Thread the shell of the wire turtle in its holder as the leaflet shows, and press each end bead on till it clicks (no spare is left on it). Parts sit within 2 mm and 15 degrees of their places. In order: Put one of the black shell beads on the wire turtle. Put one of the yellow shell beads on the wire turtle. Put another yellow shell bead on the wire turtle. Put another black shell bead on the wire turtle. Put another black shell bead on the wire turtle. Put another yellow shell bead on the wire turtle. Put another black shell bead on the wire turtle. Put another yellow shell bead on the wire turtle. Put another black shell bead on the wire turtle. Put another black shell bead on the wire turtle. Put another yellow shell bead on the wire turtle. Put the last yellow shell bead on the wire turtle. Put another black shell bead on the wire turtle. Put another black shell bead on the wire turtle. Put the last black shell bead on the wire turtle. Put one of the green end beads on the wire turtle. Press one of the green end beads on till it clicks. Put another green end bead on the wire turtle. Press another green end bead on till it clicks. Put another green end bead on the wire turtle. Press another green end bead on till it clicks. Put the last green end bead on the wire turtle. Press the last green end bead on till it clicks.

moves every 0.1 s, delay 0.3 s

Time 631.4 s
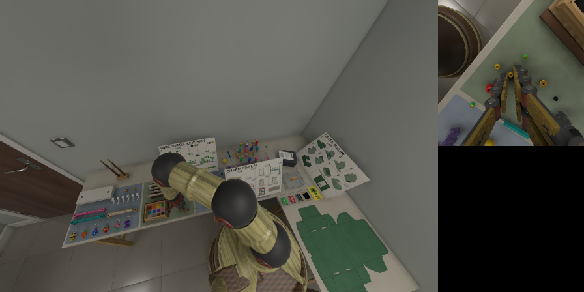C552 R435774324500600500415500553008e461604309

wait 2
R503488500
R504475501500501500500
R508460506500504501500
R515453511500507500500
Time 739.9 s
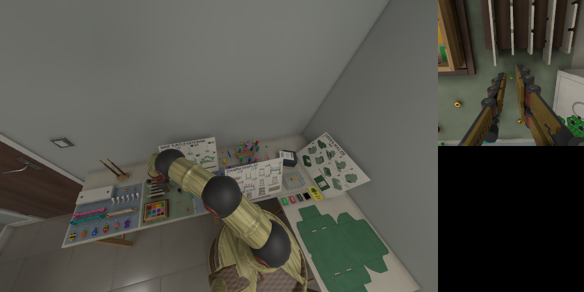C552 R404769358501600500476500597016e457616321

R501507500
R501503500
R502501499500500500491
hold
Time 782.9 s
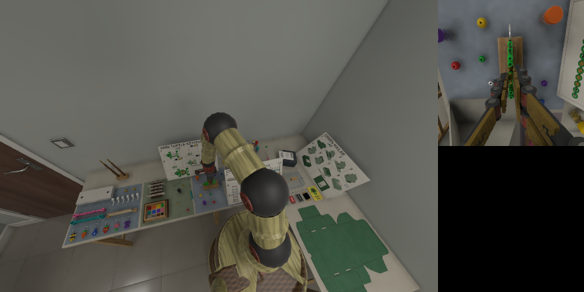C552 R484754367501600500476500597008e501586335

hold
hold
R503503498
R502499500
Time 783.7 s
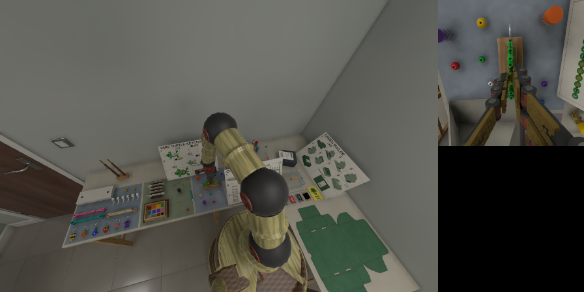C552 R484754367501600500476501597007e501586335

R501497499500500500500
hold
hold
hold
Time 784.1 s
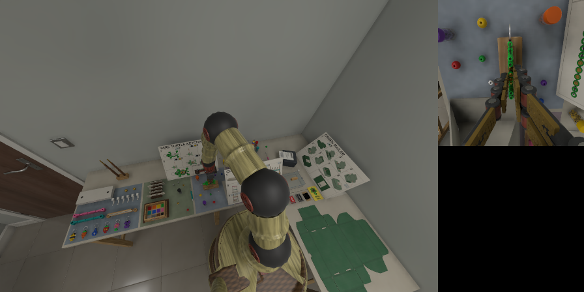C552 R484753367501600500476500597007e501585335

R502501499
R502504499500500500510
R502503499500500500508
hold
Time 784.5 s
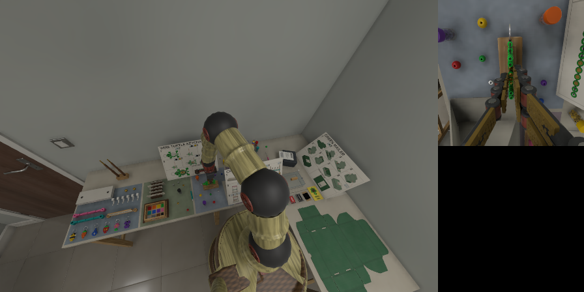C552 R484753367501600500476501597007e501585334

hold
hold
hold
R500497499
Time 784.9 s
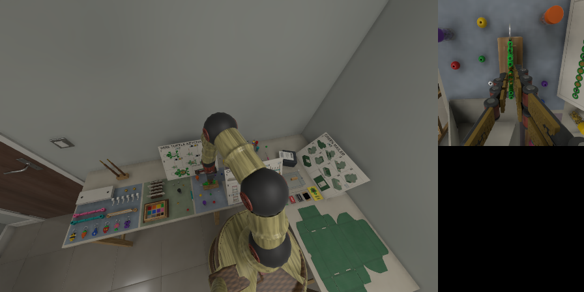C552 R484754367501600500476501597013e501586335

R501489500
R501480499500498500540
R502478493500490500540
R502483484500480500540
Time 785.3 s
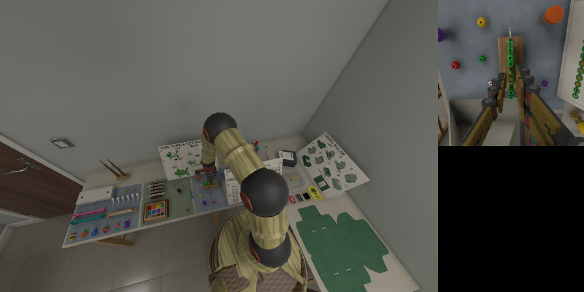C552 R484754367501600500476501597016e501586335

R502489479500472500540
R502493477500468500540
R503496475499465500540
R503498473499462500540
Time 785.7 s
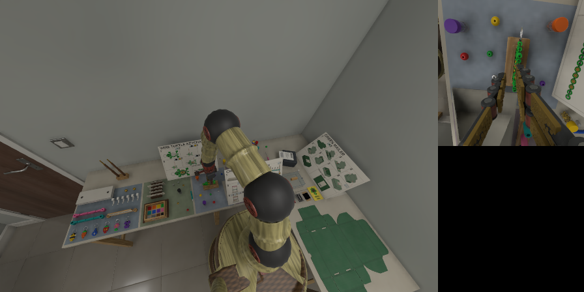C552 R484746363501600500458500591019e502580331

R503499474499463500500
R503499475499466500500
R503500479500470500500
R503501482500475500500
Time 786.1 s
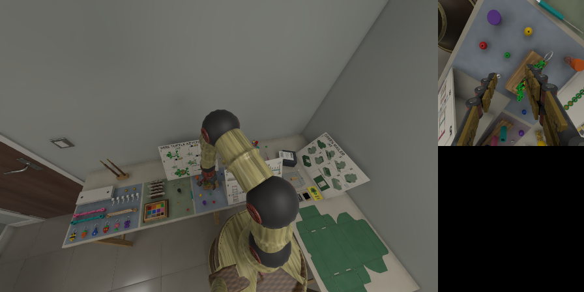C552 R485745353501600500419501559052e501576326

R502501486499481501500
R501500491499487501500
R501500495
R502499498500498500500
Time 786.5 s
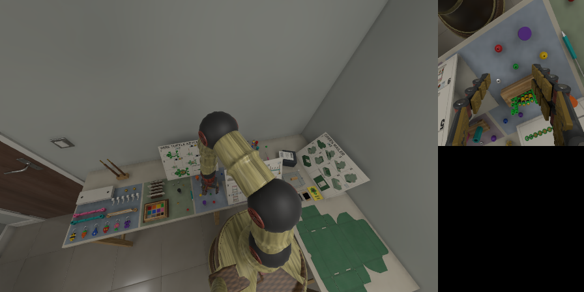C552 R485746346501600500403501523070e499575323

hold
hold
hold
hold
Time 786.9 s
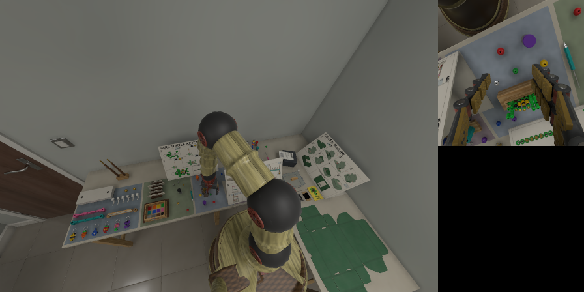C552 R485746344501600500401501514070e499575323

hold
R501499499
hold
hold
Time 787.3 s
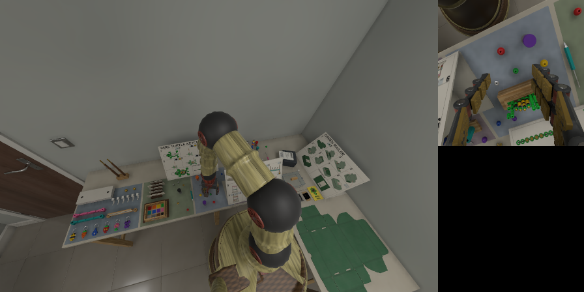C552 R485746344501600500401501514070e499575323

hold
hold
hold
hold
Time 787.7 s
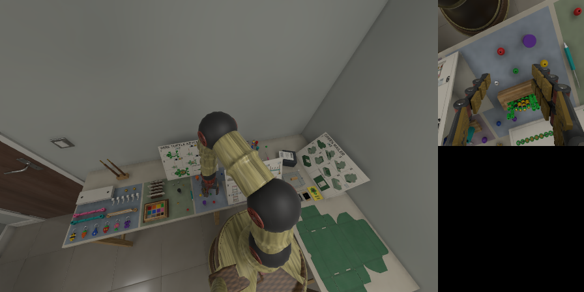C552 R485746344501600500401501514070e499575323

done
